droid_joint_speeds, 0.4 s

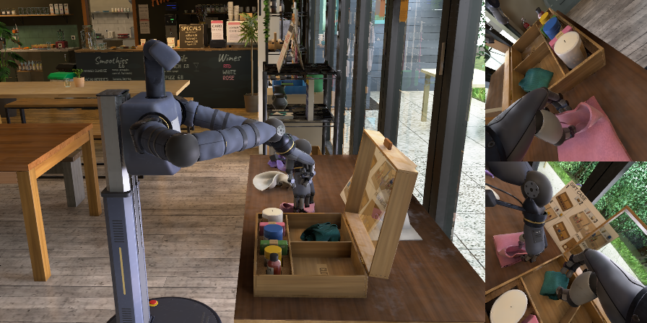R joints 102 63 -99 106 87 -54 15, 562 -248 204, 1 0 -100, 86 50 1, 26, tips 15 26 124, 24 68 125, 6 67 125, -10 40 66, -22 40 60. L joints 74 1 -81 57 86 -69 -35, 569 -94 47, -1 22 -97, -4 97 22, 26, tips 15 -26 124, 24 -68 125, 6 -67 125, -10 -41 65, -22 -40 59. Torso joints 679. Base. Camera 470 -1740 743, -6 95 -30, 100 6 -2

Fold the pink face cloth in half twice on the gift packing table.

[0.00, 0.00, 0.00, 0.00, 0.00, 0.00, 0.00, 0.73, 0.000, 0.000, 0.000, 0.000, 0.000, 0.000, 0.000, 0.000, 0.000, 0.000, 0.000, 0.000, 0.000, 0.000, 0.000, 0.00, 0.03, 0.02, 0.05, 0.00, 0.02, 0.01, 0.73, 0.000, 0.000, 0.000, 0.000, 0.000, 0.000, 0.000, 0.000, 0.000, 0.000, 0.000, 0.000, 0.000, 0.000, 0.000, 0.000, 0.000, 0.000, 0.000]
